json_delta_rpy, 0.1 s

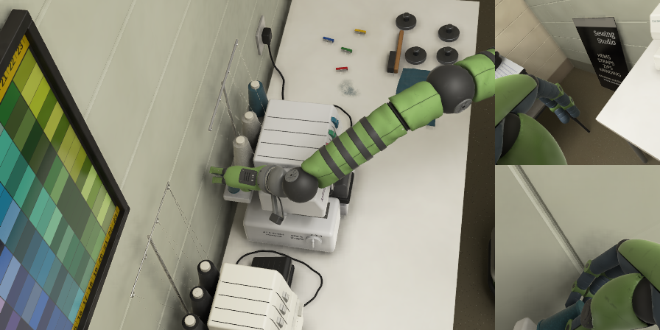R 777 -720 250, -22 -56 -80, 51 -76 39, 29, tips 15 21 147, 23 66 144, 6 65 144. L 660 -19 470, 0 0 -100, -100 0 0, 118, tips 15 27 141, 23 -110 144, 6 -110 144. Camera 1363 95 1751, -35 -45 -82, -65 75 -13

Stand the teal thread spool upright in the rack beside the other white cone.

{"right": {"grip": 0.12}}
